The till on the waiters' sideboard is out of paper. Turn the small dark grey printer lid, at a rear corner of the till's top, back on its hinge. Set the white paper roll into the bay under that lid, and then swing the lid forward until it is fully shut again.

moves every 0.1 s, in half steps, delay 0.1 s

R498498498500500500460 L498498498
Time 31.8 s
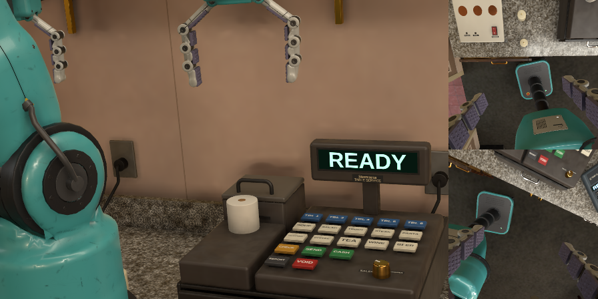C516 R502549493500600500598500478116e430471416 L413554558500600500598500478116e366469465

R499506516502494498460
R499520547501482496460
R500536579503470493460
R501550605505462491460
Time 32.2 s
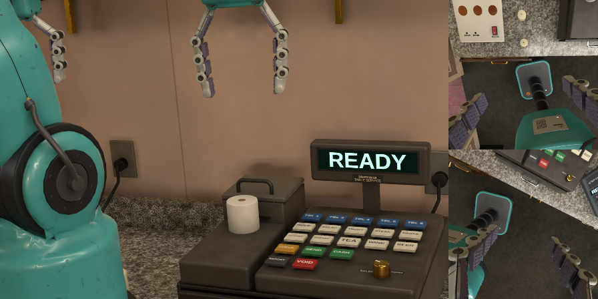C516 R502552499502600500599498485075e433470418 L413554558500600500598500478116e366469466

R501558621507456491460
R500562630507454491474
R501562632506452489500 L497496496
R499562632506452489500
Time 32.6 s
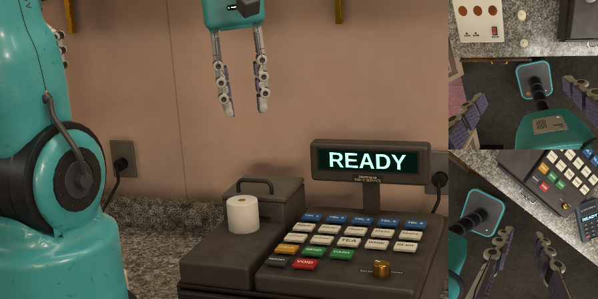C516 R503562518506600504599494509034e444468430 L414554559500600500598500478116e366469465

R499562632506452489500
R499562634509452491500
R501562634509452491500
R501564634508452489500
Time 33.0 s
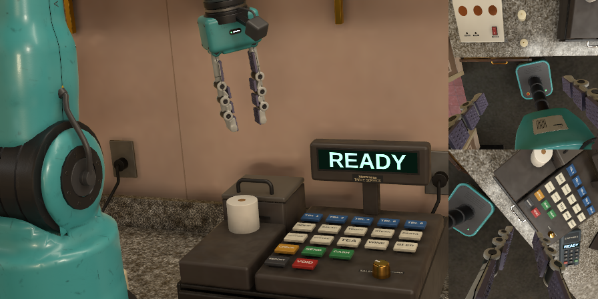C516 R503572539510599509593488534034e453469447 L413554558500600500598500478116e365469465

R501564634506452489500
R501562632506452489500
R501562632506452489500
R501562632508452489500
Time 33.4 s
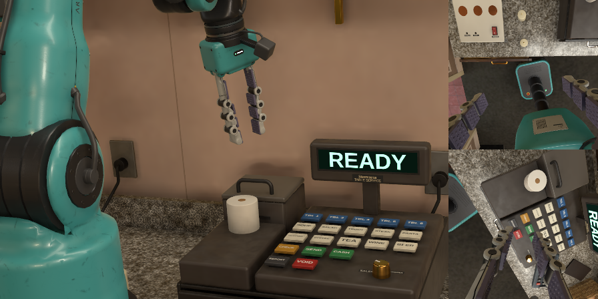C516 R504582561513598514581481556034e459475464 L413554558500600500598500478116e365469465

R501564632508452489500
R501564632509452491500
R502570627507452491500
R505582619507452491500
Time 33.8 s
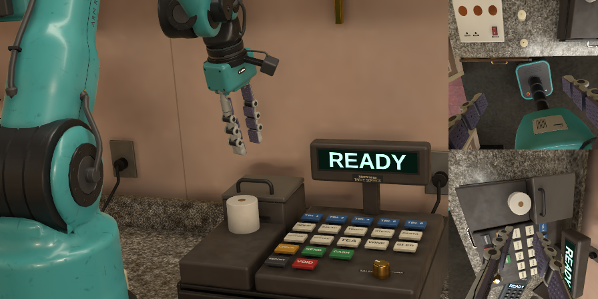C516 R504593581513597521562475574034e463484481 L413554558500600500598500478116e365469465

R507592598506454489500
R510596575507458491500
R510588551505468493500
R509572531503482495500
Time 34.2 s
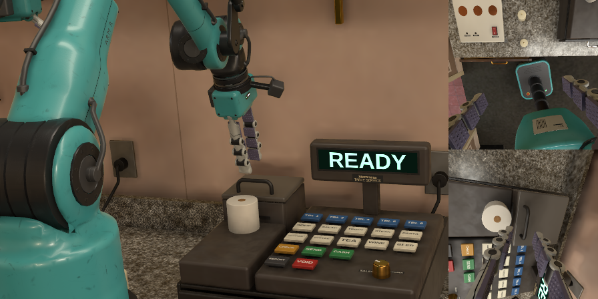C516 R506608595513596527543471586034e467496494 L413554559500600500598500478116e365469465

R505550517
hold
hold
hold
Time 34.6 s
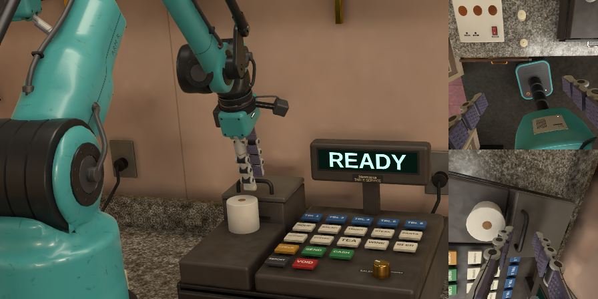C516 R507615598513595528539469587034e469500497 L413554558500600500598500478116e365469465

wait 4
R497494496
R497492496
hold
hold
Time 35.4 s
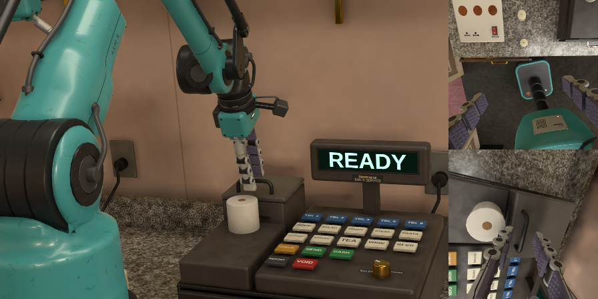C516 R506615598513595528539469587034e469500497 L413554558500600500598500478116e365469465

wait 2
R500504500
R502512502502498500500
R502514502
hold
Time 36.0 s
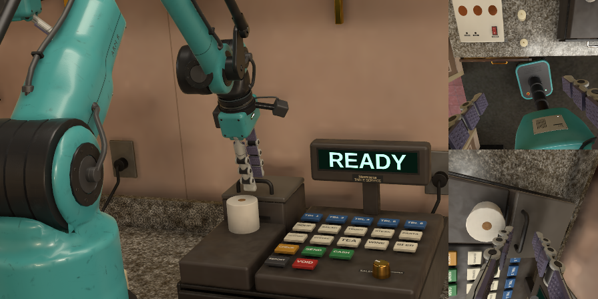C516 R507616598513595528539469587034e469501498 L413554558500600500598500478116e365469465

R500504500
hold
hold
R498496498500500500466
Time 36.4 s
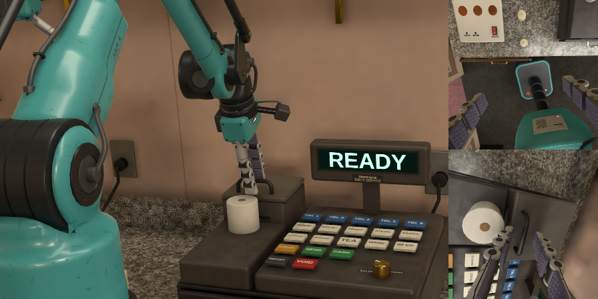C516 R507617598513595529539469587034e469501498 L413554558500600500598500478116e365469465

hold
hold
hold
hold
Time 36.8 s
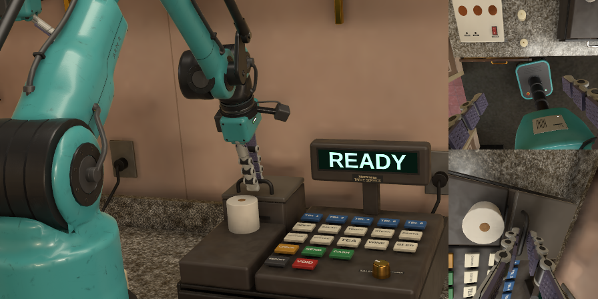C516 R507617598512595528539469587007e469501498 L413554558500600500598500478116e365469465

hold
R500494498
R500484502
R503470508498500500500
R507450519488500504500
R512434526479500507500
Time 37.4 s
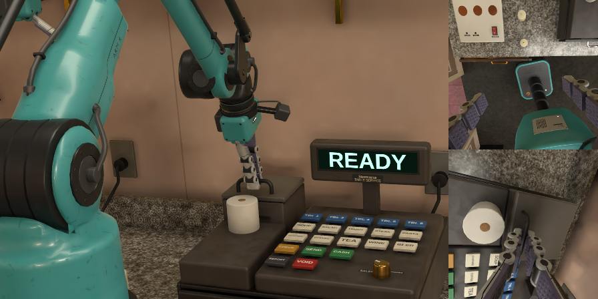C516 R507616599512595527539470587007e469501498 L413554558500600500598500478116e365469465

R510448525479500507500
R507464519489498506540
R504478510496498503540
R501488504502498500540
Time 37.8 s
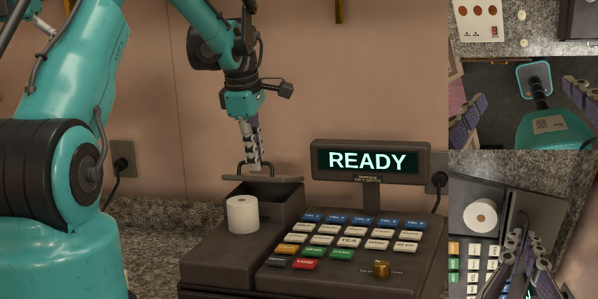C516 R509608602508598517541481589007e470504500 L413554559500600500598500478116e365469465

R500494500502500500540
R498496498502500500540
R497496496502500500537
hold
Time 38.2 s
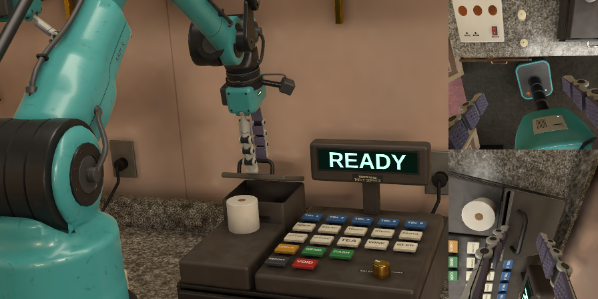C516 R509607603508598518540481589065e470504500 L413554558500600500598500478116e365469465

hold
R498500498
R500524502
R503550508
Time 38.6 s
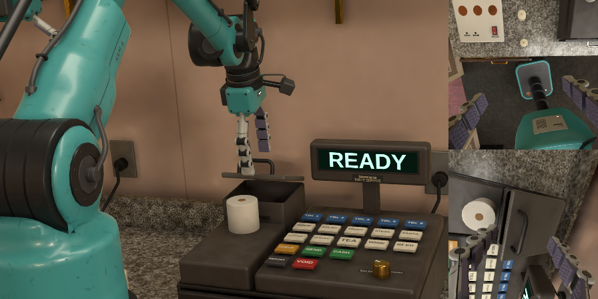C516 R509608603508598518540480589084e471505500 L413554558500600500598500478116e365469465

R506552515502500498500
R509534521508502497500
R514494524515508496500
R516458524523516494500
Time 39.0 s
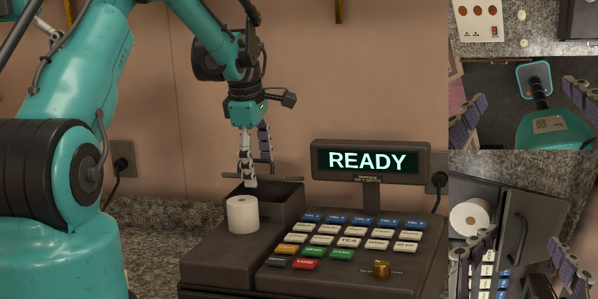C516 R510615606509598520540478589084e472509503 L414554559500600500598500478116e365469465

R520432525529524493500
R525424530534528495500
R528426536536530496500
R531430540538530498500
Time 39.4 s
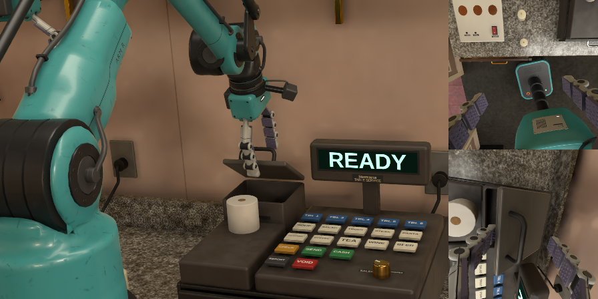C516 R513606610515593533550464579085e471503499 L413554558500600500598500478116e365469465

R531436542536530500500
R533442543535530503500
R534450545533532505500
R534460547534532509500
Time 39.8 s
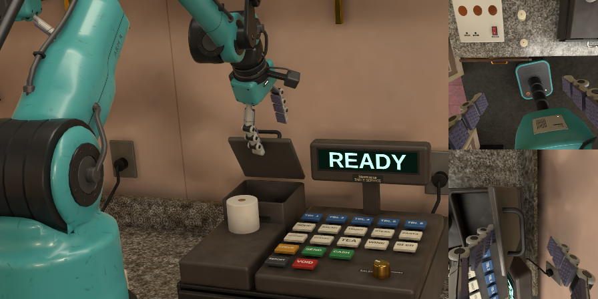C516 R519597617521586547561451562084e471500497 L413554558500600500598500478116e365469465

R534470547534532509500
R532480546530528509500
R523486533521520507500
hold
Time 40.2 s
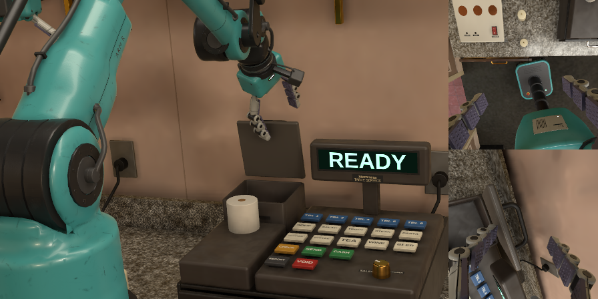C516 R524593624525578557573446542084e472502498 L413554558500600500598500478116e365469465

hold
R498496500504502499500
R498496498
hold
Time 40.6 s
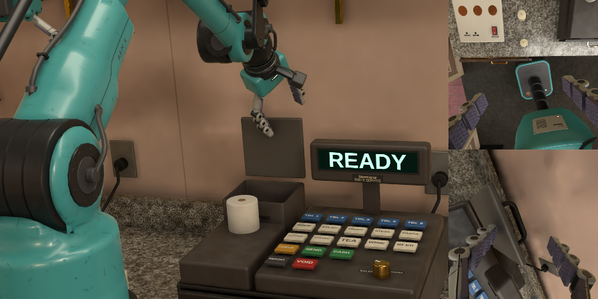C516 R525592626526577559575445538084e472503498 L413554558500600500598500478116e365469465

hold
R485490472497504505500
R473486446494510511500
R460484415489518518500
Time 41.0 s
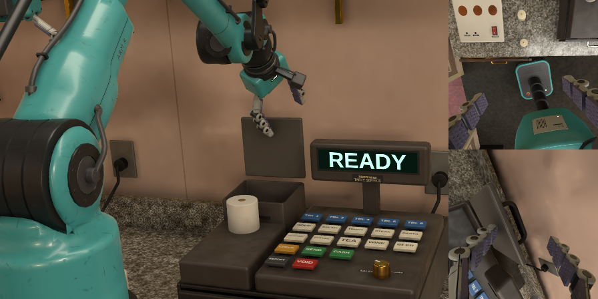C516 R525592624526577558576446537084e471500496 L414554559500600500598500478116e365469465

R452486400486524525500
R447498395482528529500
R445512397481530531500
R444532402479530534500
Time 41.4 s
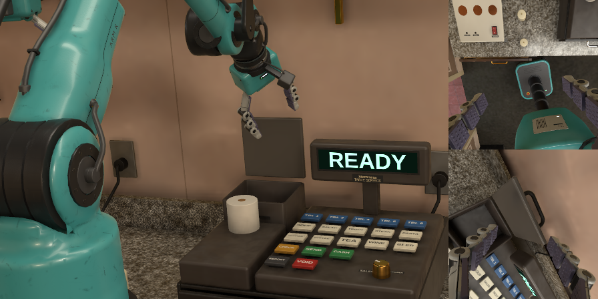C516 R518591610523584550586459530084e468492489 L413554558500600500598500478116e365469465

R443548408479530534500
R444562414479530534500
R447570419479530534500
R448574425479530534500
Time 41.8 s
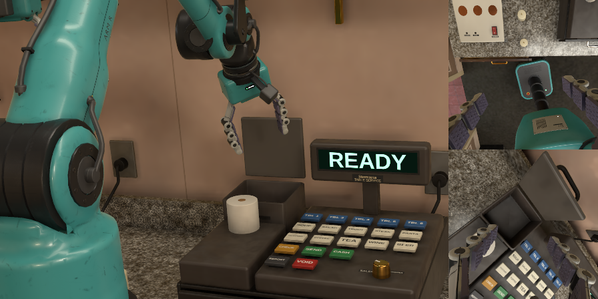C516 R510597597515591539595475521084e467490487 L413554558500600500598500478116e365469465

R451576431481530531500
R458566442482526527500
R466554453485520523500
R477532469490512516500
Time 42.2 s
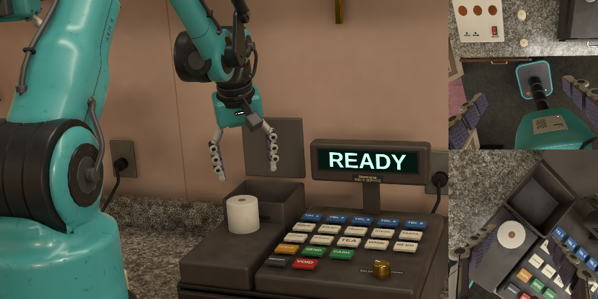C516 R502610586504596527600494505084e468492490 L413554558500600500598500478116e365469465

hold
hold
hold
R498498498
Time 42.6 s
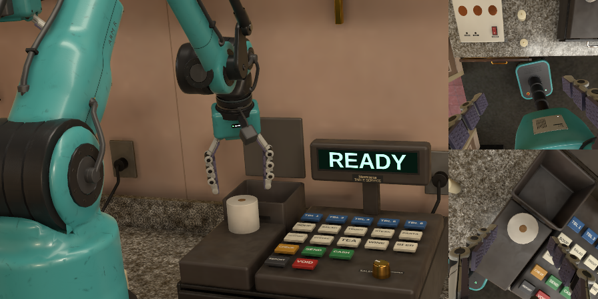C516 R500614583500597524600500501084e469493490 L413554558500600500598500478116e365469465

hold
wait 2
R498518502500510500500
R497540509500518500500
R498556512500522500500
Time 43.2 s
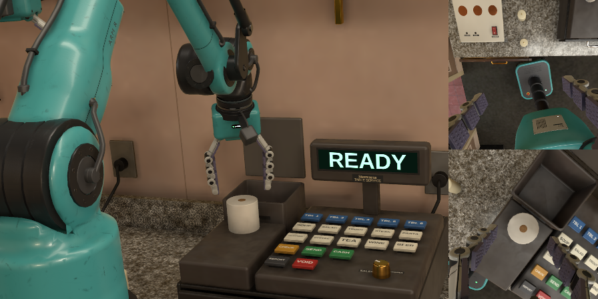C516 R500615583500597524600500499084e469495492 L413554558500600500598500478116e365469465

R498558514500518500500
R498550512500512500500
R497536509
R499522504
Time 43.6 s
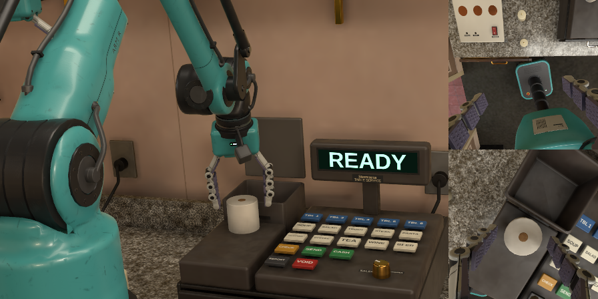C516 R500624586502597524599500490084e470500497 L413554559500600500598500478116e365469465

R498508500
hold
R498498498500500500471
hold
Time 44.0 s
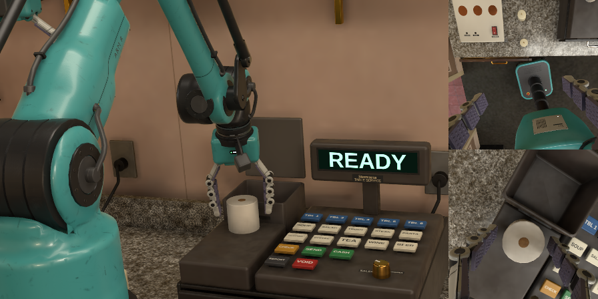C516 R500627586503597524599500489084e470501498 L413554558500600500598500478116e365469465

hold
hold
hold
hold
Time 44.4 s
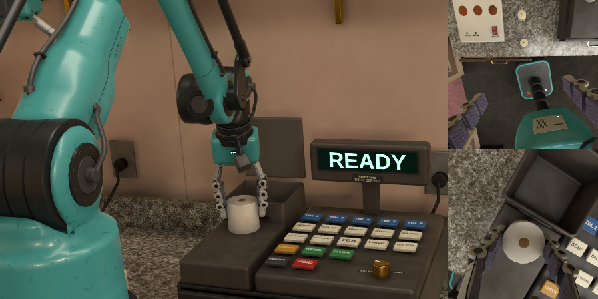C516 R500627586503597524599500489059e470501498 L413554558500600500598500478116e365469465

R498490498
R497464496500496500495
R497432496500492500500
R500408502500482500500
R506402513502472500500
